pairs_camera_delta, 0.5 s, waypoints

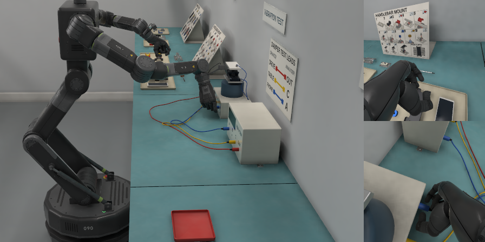R 167 -59 2271, 33 69 64, 4 67 -74, 15, tips 17 26 107, 17 67 107, 7 44 67, -10 42 57, -22 41 52. L -105 -369 2687, 23 97 9, -73 23 -64, 14, tips 17 -26 106, 17 -68 108, 6 -43 74, -10 -40 66, -21 -39 59. Base. Camera 823, 2 -93 -37

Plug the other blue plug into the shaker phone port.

R: position x=-18 y=-16 z=-8 grip=-1 thumb thumb_x=+0 thumb_y=+0 thumb_z=-1 index index_x=-1 index_y=+1 index_z=+0 middle middle_x=+0 middle_y=+0 middle_z=+7 ring ring_x=+0 ring_y=-3 ring_z=+6 little little_x=+2 little_y=-2 little_z=+6 | L: position x=+0 y=+0 z=+0 rotation rx=+0.1 ry=+0.0 rz=+0.0 grip=+1 thumb thumb_x=+0 thumb_y=+0 thumb_z=+0 index index_x=+0 index_y=+0 index_z=+0 middle middle_x=+0 middle_y=+0 middle_z=-1 ring ring_x=+0 ring_y=+0 ring_z=+0 little little_x=+0 little_y=+0 little_z=+0 | base forward=+0 left=+0 turn_left=+0.0
